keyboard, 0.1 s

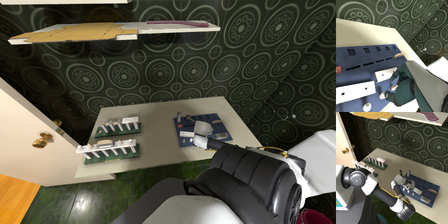R 226 667 447, -7 99 9, 72 -2 70, 16, tips 15 25 124, 15 69 125, 6 43 74, -10 40 66, -22 39 60. Base. Head -38 46. Camera 764, 0 72 70, 100 0 0

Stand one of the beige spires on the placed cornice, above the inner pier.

> d15 f7 s3 i1 e2 j1
